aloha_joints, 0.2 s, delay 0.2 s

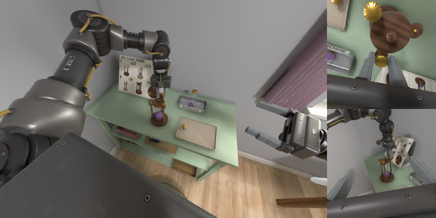R joints 32 45 -7 137 -54 10 -99, 427 -134 1184, 25 97 -7, 97 -24 8, 110. L joints 109 30 -116 90 -73 16 162, 574 270 1005, 0 0 -100, -23 97 0, 28. Torso joints 758. Camera 120 34 1451, 59 29 -75, 44 -90 0
[1.903, 0.522, -2.028, 1.572, -1.281, 0.285, 2.832, 0.26, 0.567, 0.788, -0.114, 2.398, -0.937, 0.178, -1.727, 1.00, 0.758]

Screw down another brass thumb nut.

[1.903, 0.518, -2.028, 1.569, -1.284, 0.287, 2.832, 0.19, 0.567, 0.788, -0.114, 2.398, -0.936, 0.179, -1.728, 1.00, 0.758]
